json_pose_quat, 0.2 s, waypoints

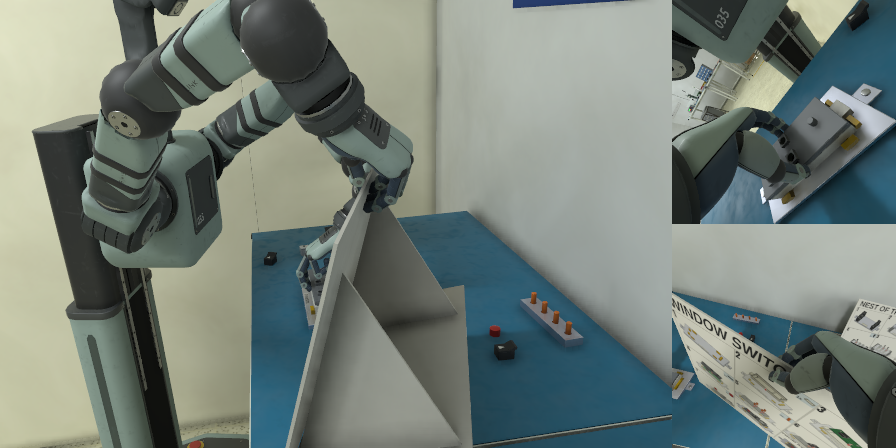R 486 -440 346, -21 54 -82, 97 0 -25, 0, tips 12 32 104, 18 42 105, 3 42 105, -10 41 103. L 370 -56 42, 1 -2 -100, 97 25 0, 51, tips 12 -7 105, 20 -71 105, 5 -71 105, -8 -36 47. Base. Camera 518 -1004 517, -12 93 -35, 99 10 -6
{"right": {"position": [0.486, -0.440, 0.346], "rotation": [0.283, -0.699, -0.647, -0.111], "gripper": 0.000, "thumb": [0.012, 0.032, 0.104], "index": [0.018, 0.042, 0.105], "middle": [0.003, 0.042, 0.105], "ring": [-0.010, 0.041, 0.103]}, "left": {"position": [0.370, -0.056, 0.042], "rotation": [0.008, 0.611, 0.792, -0.003], "gripper": 0.051, "thumb": [0.012, -0.007, 0.105], "index": [0.020, -0.071, 0.105], "middle": [0.005, -0.071, 0.105], "ring": [-0.008, -0.036, 0.047]}, "base": [0.000, 0.000, 0.000]}

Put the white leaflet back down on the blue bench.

{"right": {"gripper": 0.001, "thumb": [0.014, 0.059, 0.090], "index": [0.016, 0.024, 0.094], "middle": [0.004, 0.037, 0.103], "ring": [-0.010, 0.037, 0.100]}, "left": {"position": [0.369, -0.056, 0.042], "gripper": 0.038, "ring": [-0.008, -0.035, 0.047]}}
